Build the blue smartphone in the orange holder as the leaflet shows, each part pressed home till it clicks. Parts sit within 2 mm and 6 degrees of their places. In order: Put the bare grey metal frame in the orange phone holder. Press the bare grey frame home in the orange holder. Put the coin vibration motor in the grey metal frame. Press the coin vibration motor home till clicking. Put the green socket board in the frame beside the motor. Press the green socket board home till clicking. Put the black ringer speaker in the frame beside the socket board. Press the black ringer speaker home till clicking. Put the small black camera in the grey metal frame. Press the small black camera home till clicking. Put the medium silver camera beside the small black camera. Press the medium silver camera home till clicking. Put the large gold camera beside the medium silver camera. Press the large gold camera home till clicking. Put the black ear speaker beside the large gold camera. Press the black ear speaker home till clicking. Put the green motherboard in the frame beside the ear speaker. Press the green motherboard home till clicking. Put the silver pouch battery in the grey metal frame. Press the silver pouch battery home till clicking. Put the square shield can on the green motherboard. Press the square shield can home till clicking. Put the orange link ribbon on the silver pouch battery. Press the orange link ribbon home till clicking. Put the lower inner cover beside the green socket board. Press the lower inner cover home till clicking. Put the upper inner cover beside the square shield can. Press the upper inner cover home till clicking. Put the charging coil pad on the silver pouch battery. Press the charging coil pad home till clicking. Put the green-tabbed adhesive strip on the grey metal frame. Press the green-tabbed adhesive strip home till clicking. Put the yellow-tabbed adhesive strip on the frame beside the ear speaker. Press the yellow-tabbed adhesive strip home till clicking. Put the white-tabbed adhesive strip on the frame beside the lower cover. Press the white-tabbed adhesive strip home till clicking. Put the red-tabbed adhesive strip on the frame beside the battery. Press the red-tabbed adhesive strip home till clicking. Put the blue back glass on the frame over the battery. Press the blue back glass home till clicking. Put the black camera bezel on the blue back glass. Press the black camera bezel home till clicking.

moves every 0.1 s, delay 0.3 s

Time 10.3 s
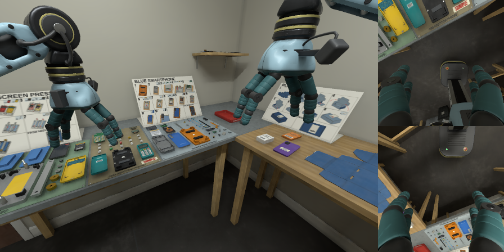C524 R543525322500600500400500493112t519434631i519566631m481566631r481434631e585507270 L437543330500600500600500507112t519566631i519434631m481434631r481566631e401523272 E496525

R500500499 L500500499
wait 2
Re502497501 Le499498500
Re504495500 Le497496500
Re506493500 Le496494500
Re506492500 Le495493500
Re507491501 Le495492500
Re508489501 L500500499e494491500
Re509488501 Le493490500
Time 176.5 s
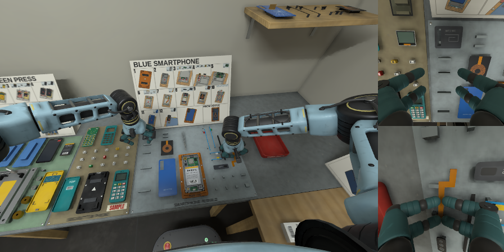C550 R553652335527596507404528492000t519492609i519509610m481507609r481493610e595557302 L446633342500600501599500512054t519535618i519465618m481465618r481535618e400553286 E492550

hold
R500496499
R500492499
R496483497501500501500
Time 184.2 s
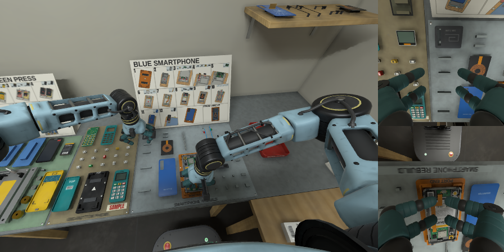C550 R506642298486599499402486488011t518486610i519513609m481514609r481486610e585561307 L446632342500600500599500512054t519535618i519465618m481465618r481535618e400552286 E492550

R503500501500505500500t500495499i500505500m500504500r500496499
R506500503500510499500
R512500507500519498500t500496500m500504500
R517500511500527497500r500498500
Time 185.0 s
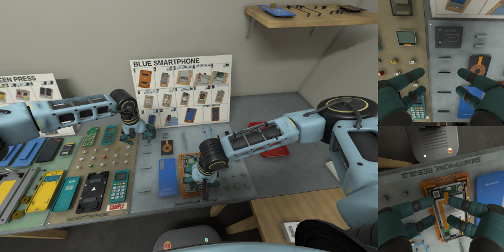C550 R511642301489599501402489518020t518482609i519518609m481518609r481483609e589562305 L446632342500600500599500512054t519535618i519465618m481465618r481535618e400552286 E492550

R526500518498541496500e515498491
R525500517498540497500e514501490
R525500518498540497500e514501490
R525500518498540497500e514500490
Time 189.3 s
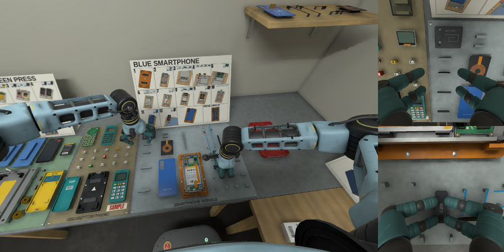C550 R535651318500600500488500599009t518488608i519513609m481512609r481488609e602565295 L446632342500600500599500512054t519535618i519465618m481465618r481535618e400552286 E492550

R463484471e478499518
R451489462
R447493458
R449497459
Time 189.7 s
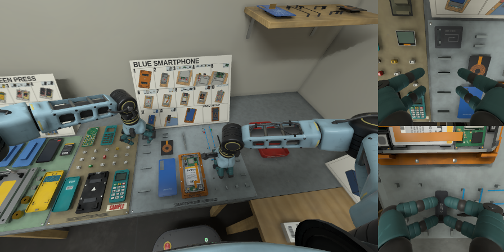C550 R530645314500600500489500599009t518488608i519513609m481512609r481488609e599564298 L446632342500600500599500512054t519535618i519465618m481465618r481535618e400553286 E492550

R456499464
R466501472
R476503480
R487506488
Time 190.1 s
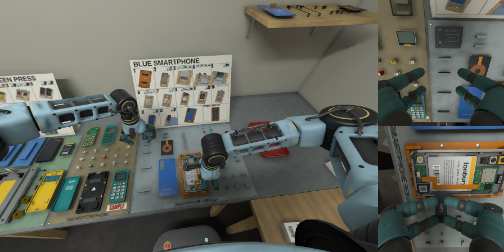C550 R513643301501600500489500599008t518488608i519513609m481512609r481488609e584568306 L446632342500600500599500512054t519535618i519465618m481465618r481535618e400552286 E492550

R494507494
hold
R500502499
hold
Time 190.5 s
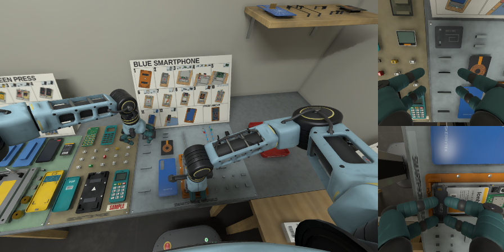C550 R505644295501600500489500599008t518488608i519513609m481512609r481488609e578570308 L446632342500600500599500512054t519535618i519465618m481465618r481535618e400552286 E492550

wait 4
R501501499e498497501
R501502499500499499500
R501503500
R500503500
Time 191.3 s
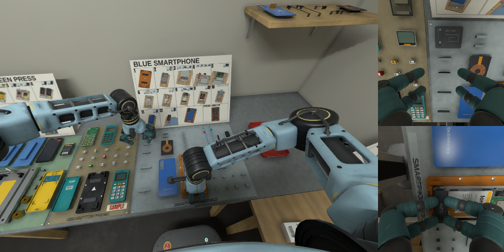C550 R505645294500600500488500599008t518488608i519513609m481512609r481488609e577571308 L446632342500600500599500512054t519535618i519465618m481465618r481535618e400552286 E492550

hold
R500501499
hold
hold
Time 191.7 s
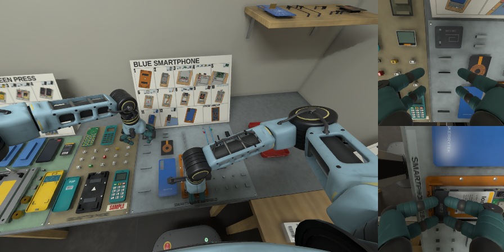C550 R505646295501600500488500599008t518488608i519513609m481512609r481488609e577571308 L446632342500600500599500512054t519535618i519465618m481465618r481535618e400552286 E492550

hold
hold
R500500498
hold
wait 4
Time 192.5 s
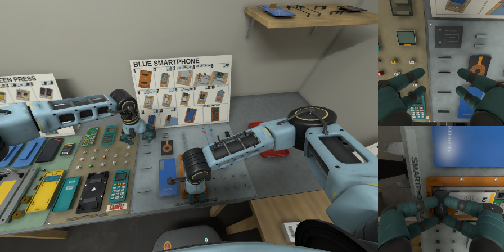C550 R505646294501600500488500599008t518488608i519513609m481512609r481488609e576571308 L446632342500600500599500512054t519535618i519465618m481465618r481535618e400552286 E492550

hold
R501499500
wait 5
Rt500501500m500498499r500502499
Rt500498500i500501499m500501499r500499499
Rt500495500i500504500m500505500r500496500
Rt500494501i500505501m500506501r500494501
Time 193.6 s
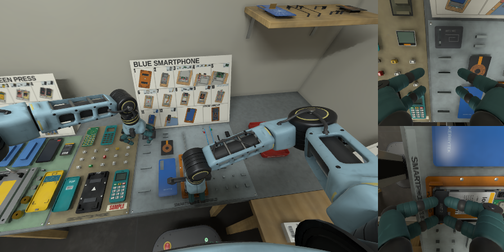C550 R505646294501600500488500599008t518488608i519513609m481512609r481488609e577571308 L446632342500600500599500512054t519535618i519465618m481465618r481535618e400552286 E492550

Rt500495501i500505501m500506501r500495501
hold
Rt500499500m500501500
R501499499
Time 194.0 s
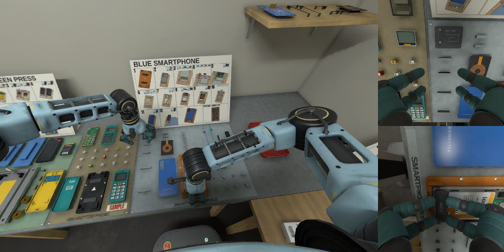C550 R505646294501600500488500599017t518483609i519516609m481516609r481484609e577571308 L446632342500600500599500512054t519535618i519465618m481465618r481535618e400552286 E492550

R501497499
R500494499
R500493499
hold
hold
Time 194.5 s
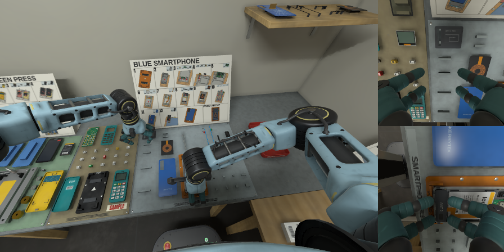C550 R505646294501600500488500599021t518482609i519518609m481518609r481482609e577571308 L446632342500600500599500512054t519535618i519465618m481465618r481535618e400552286 E492550

hold
R501501495
R502501491500501501500
R502501488
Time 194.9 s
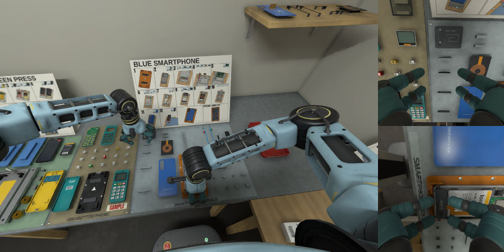C550 R505644294501600500488500599021t518482609i519518609m481518609r481482609e577570308 L446632342500600500599500512054t519535618i519465618m481465618r481535618e400552286 E492550

R502501489
R501503492
R501506496
R500508498
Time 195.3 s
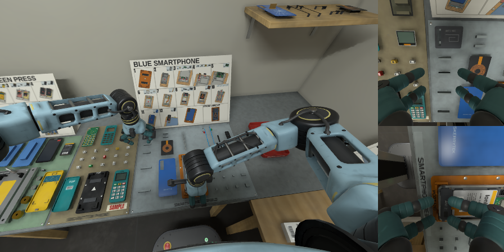C550 R505645292500600500488500599021t518482609i519518609m481518609r481482609e577571308 L446632342500600500599500512054t519535618i519465618m481465618r481535618e400552286 E492550

R500509499
R500508499
R501509498
R501508498i500501502
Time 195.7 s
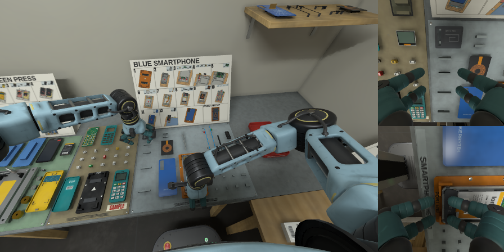C550 R505647291500600500488500599020t518482609i519518609m481518609r481482609e577572308 L446632342500600500599500512054t519535618i519465618m481465618r481535618e400552286 E492550

Ri500501503m500502503
Ri500502504m500502504
R501505497i500502505m500503505
R501497497i500503505
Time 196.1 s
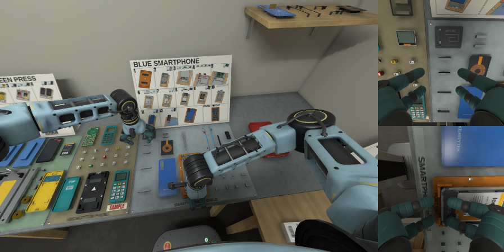C550 R505648291500600501488499599019t518482609i519517606m481516606r481482609e577573308 L446632342500600501599500512054t519535618i519465618m481465618r481535618e400553286 E492550

R499489497i500503506m500503506
R491486497m500503505
R481485497i500501501m500501501
R474489496i500499498m500499498e473498507
R473492496e472499506
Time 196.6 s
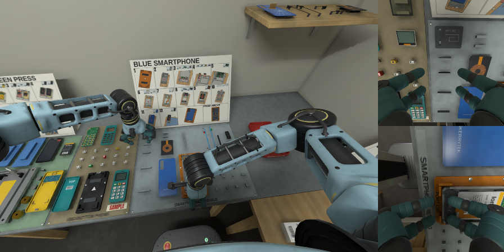C550 R505646291500600500489500599021t518482609i519519611m481519611r481482609e577572308 L446632342500600500599500512054t519535618i519465618m481465618r481535618e400552286 E492550

R481495496
hold
hold
hold
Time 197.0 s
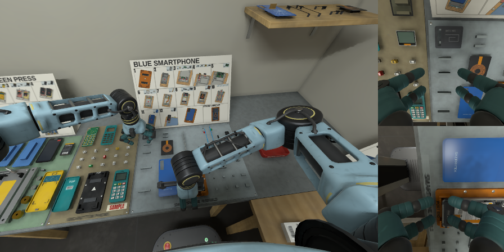C550 R496642289501600500489500599021t518482609i519518610m481518610r481482609e568572310 L446632342500600500599500512054t519535618i519465618m481465618r481535618e400552286 E492550

R500500500
hold
hold
R505499504500496500500t500505500i500495500m500495500r500505500 L501503506
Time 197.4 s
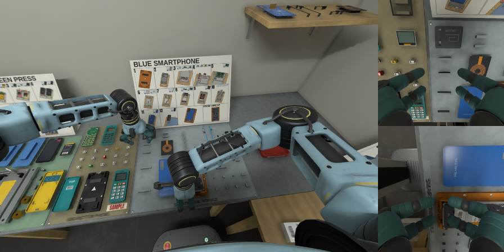C550 R495642289500600500488500599021t518482609i519518609m481518609r481482609e567572310 L446632342500600501599500512054t519535618i519465618m481465618r481535618e400552286 E492550

R511498511500492500500 L503507514
R521497522500484500500t500503500i500497500m500497500r500503500 L504513528
R529495532500478500500t500503498i500495497m500495497r500505497 L506517538
R535494539500472500500t500501500i500499500m500499500r500501500 L506517538
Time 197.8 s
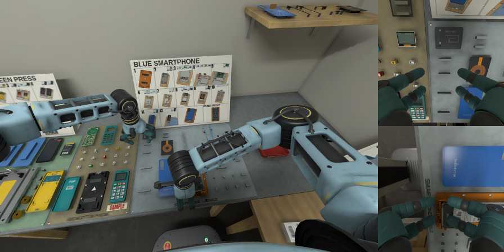C550 R497642291500600500485500599014t518485609i519515609m481515609r481485609e569571310 L446633344500600500599500512054t519535618i519465618m481465618r481535618e402553287 E492550

R537493543500470500500t500503499i500496498m500496498r500504498 L505515531
R538493544500468500500t500504497i500493496m500493496r500506496 L504512520
R538493544501468500500t500500501i500500501m500500501r500499501e532480489 L502509512
R539492544501468500500
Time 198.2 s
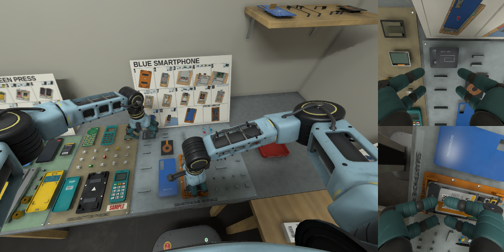C550 R507640303500600499456500590009t518488608i519512608m481512608r481488608e581565308 L448639356500600499599500512054t519535618i519465618m481465618r481535618e413559292 E492550

R539492544501468499500 L499502502501499500500
R539492545500468499500
R538493545500468499500 L500500499
R538493545500468500500
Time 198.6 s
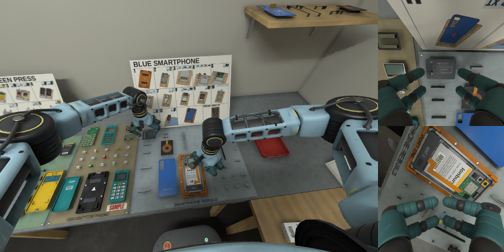C550 R520637319499600500426500567008t518488609i519511609m481511609r481488608e592559303 L448642360500600500599500512054t519535618i519465618m481465618r481535618e417562294 E492550

R538493544501467500500
R538492544501467500500
R538492543501468499500
R535493540501470499500
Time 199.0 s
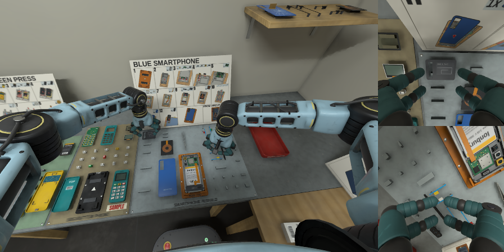C550 R532636332499600499408500539008t518488609i519512609m481512609r481487609e597557300 L448642360500600500599500513054t519535618i519465618m481465618r481535618e417562294 E492550

R531494536501474499500
R524495527501480500500e497496503
R517496519501486500500e497496503
R509498509501492499500e497498502 Le502499500
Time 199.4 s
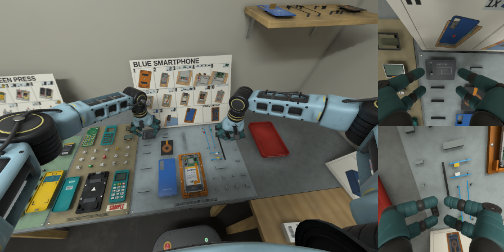C550 R546633349500600499400500499008t518488609i519512609m481512609r481487609e600556298 L448642360500600500599500513054t519535618i519465618m481465618r481535618e417562294 E492550

hold
R500499500
hold
hold
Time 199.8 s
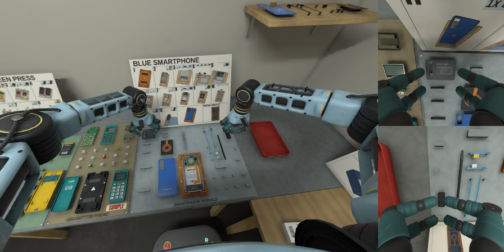C550 R551632354500600500401500486008t518488609i519512609m481512609r481487609e599555298 L448641360500600500599500513054t519535618i519465618m481465618r481535618e417561294 E492550

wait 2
L499499499
R499499499
hold
L499499498
R499499499
hold
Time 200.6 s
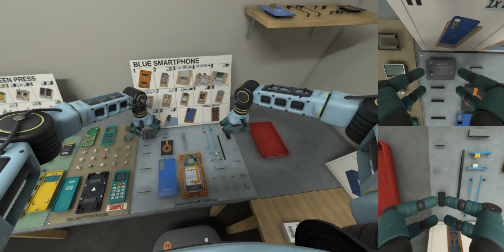C550 R551632354500600500401500486008t518488609i519512609m481512609r481487609e599555299 L448642360500600500599500513054t519535618i519465618m481465618r481535618e417561294 E492550

hold
L500505499
L499510498
L499515498499501500500
L499516498
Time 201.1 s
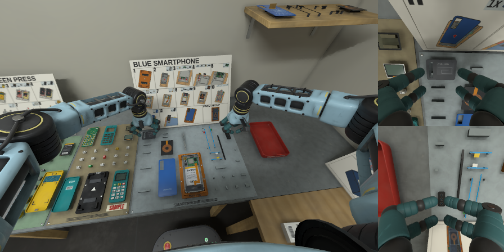C550 R551632354500600500401500486008t518488609i519512609m481512609r481487609e599555299 L448642360500600500599500513054t519535618i519465618m481465618r481535618e417561294 E492550

L500514498
L500511498
L500507499
L499505499
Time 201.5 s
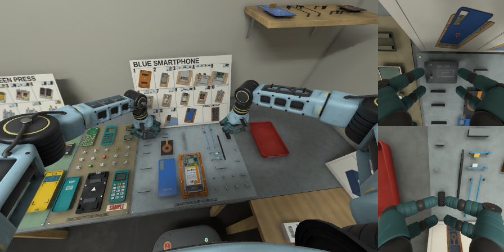C550 R551632354500600500401500486008t518488609i519512609m481512609r481487609e599555299 L448647359500600499599500512054t519535618i519465618m481465618r481535618e419565294 E492550

hold
hold
hold
Lt500493495i500507495m500507495r500493495
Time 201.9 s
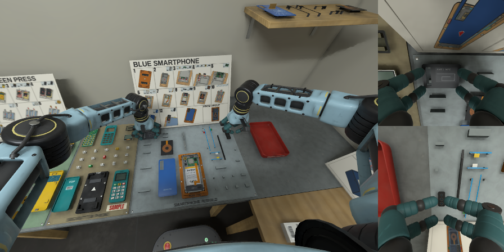C550 R550632354500600500401500486008t518488609i519512609m481512609r481487609e599555299 L448649360500600499599500512054t519535618i519465618m481465618r481535618e420566294 E492550

R499499499
Lt500494495i500507495m500506495r500494495
Lt500499500i500502500m500502500r500499500
Lt500497499i500505499m500505499r500495499
Lt500496499i500506499m500506499r500494499
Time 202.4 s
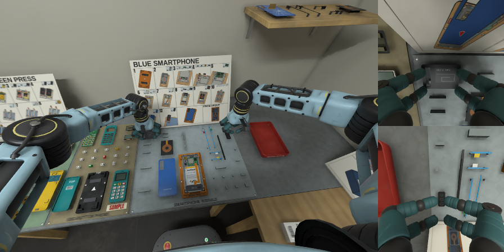C550 R550632354500600500401500486008t518488609i519512609m481512609r481487609e599555299 L448649360500600500599500512048t519532615i519468616m481468616r481532616e420566294 E492550

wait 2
L499498498m500506498
L500494498
L503486496
L509479492
L523479482
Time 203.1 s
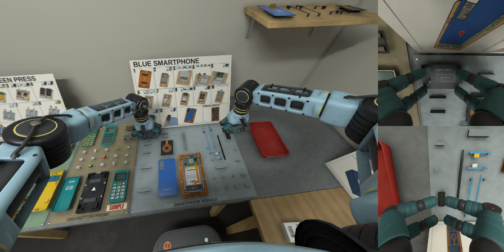C550 R550632354500600500401500486008t518488609i519512609m481512609r481487609e599555299 L448649360500600499599500512049t519532616i519468616m481468616r481532616e420566294 E492550

L539484471
L551491463
L557495459
L559497458
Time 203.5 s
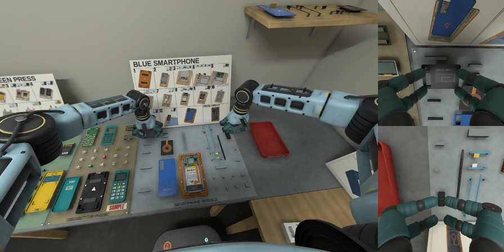C550 R551632354500600500401500486008t518488609i519512609m481512609r481487609e599555299 L455643355500600500599500512049t519532616i519468616m481468616r481532616e416561294 E492550

L560498457
L560498457500500499500
L559497457e529496508
L554498460
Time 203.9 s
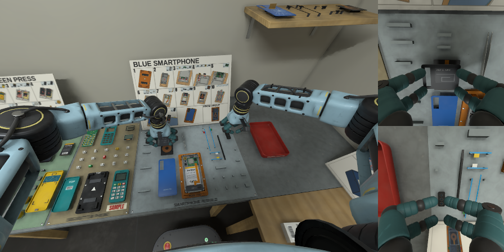C550 R550632354500600500401500486008t518488609i519512609m481512609r481487609e599555299 L475641341500600500599500512049t519532616i519468616m481468616r481532616e420558295 E492550

L547499465
L536502473
L526504481
L514506489
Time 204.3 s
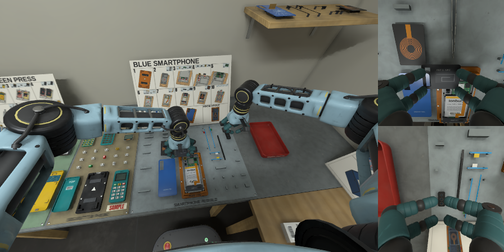C550 R550632354500600500401500486008t518488609i519512609m481512609r481487609e599555299 L494641328500600501599500512049t519532616i519468616m481468616r481532616e429557298 E492550

L506507494
hold
hold
hold
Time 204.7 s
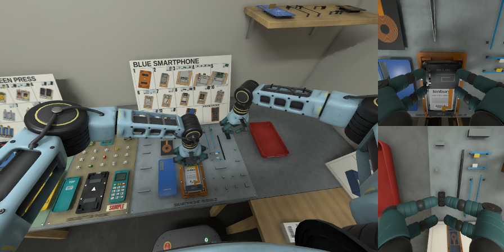C550 R550632354500600500401500486008t518488609i519512609m481512609r481487609e599555299 L501643323500600500599500512049t519532616i519468616m481468616r481532616e434559298 E492550

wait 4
L500502498
L500503498
L500504498
L499503498
